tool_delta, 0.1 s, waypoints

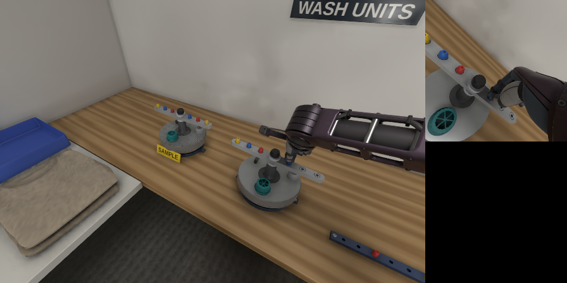R 217 375 387, 0 100 1, 52 -1 86, 0, tips 13 38 103, 21 40 105, 5 39 101, -8 34 49, -18 33 45. Base. Camera 540, 0 63 78, 100 0 0

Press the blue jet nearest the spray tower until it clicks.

R499501498502500499500t501505498i498497499m500502502r500502500l500501500 B500500500
